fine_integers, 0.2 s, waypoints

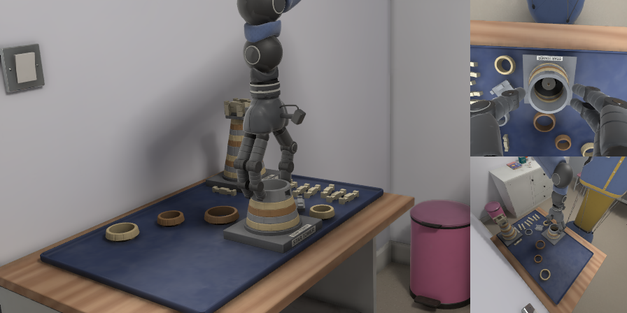R 641 -60 121, 0 0 -100, 6 100 0, 86, tips 0 -55 177, 15 53 178, -15 54 178. Base. Camera -23 945 515, 58 -77 -27, -81 -58 -7
64092,-5978,12089,-883,-31372,68,8575,0,-5490,17670,1517,5314,17804,-1517,5355,17832,0,0,0

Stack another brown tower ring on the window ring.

64742,-6041,13316,-884,-31374,68,8653,0,-5467,17669,1517,5309,17805,-1517,5431,17831,18,20,2
